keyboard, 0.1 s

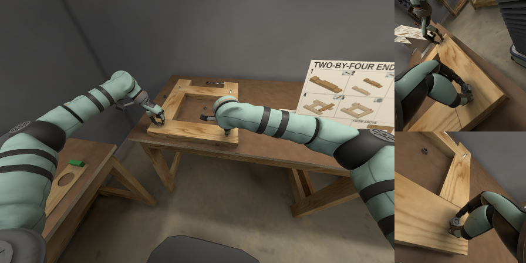R 116 410 374, 0 100 1, 52 -1 86, 11, tips 11 22 105, 13 54 105, 6 38 53. L -188 410 436, 1 100 0, -98 1 20, 11, tips 14 -23 105, 14 -54 105, 6 -38 53. Base. Camera 462, -2 74 68, 100 3 0

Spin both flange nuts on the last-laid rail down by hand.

R> z4 thumb 0 -2 -1 L> z4 thumb 0 -1 0 index 1 -2 0
